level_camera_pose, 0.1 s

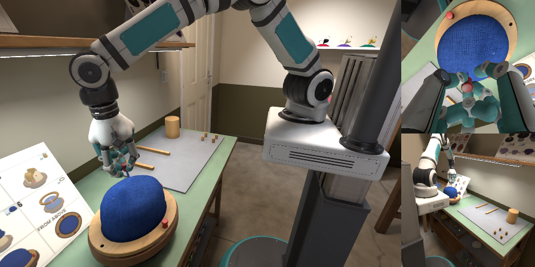R -199 298 459, 10 99 11, -91 5 41, 8, tips 0 -15 147, 28 -9 146, 7 8 146, -6 8 146, 20 7 93. Base. Camera 1349, 1 40 92, 100 -2 0
R450575365510599511409505541008t500500500i500500500m500500500r500500500l500500500 B500500500

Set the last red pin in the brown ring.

R445573350505599510404502529000t500511494m494493495r506493495
